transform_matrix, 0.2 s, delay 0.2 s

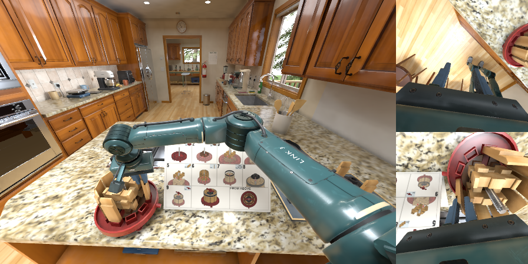R 492 57 153, 26 -4 -96, 11 99 -1, 14. L 377 424 270, -1 2 -100, 15 -99 -2, 52. Base. Camera 115 -29 525, 83 -28 -48, -31 -95 0
right matrix: -0.958 0.111 0.264 0.492 0.105 0.994 -0.037 0.057 -0.266 -0.008 -0.964 0.153; gripper: 0.014
left matrix: 0.989 0.147 -0.013 0.377 0.147 -0.989 0.015 0.424 -0.010 -0.017 -1.000 0.270; gripper: 0.052
base: 0.000 0.000 0.000

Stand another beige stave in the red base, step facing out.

right matrix: -0.959 0.114 0.260 0.493 0.108 0.994 -0.035 0.056 -0.262 -0.006 -0.965 0.162; gripper: 0.021
left matrix: 0.989 0.147 -0.013 0.377 0.147 -0.989 0.015 0.424 -0.011 -0.017 -1.000 0.270
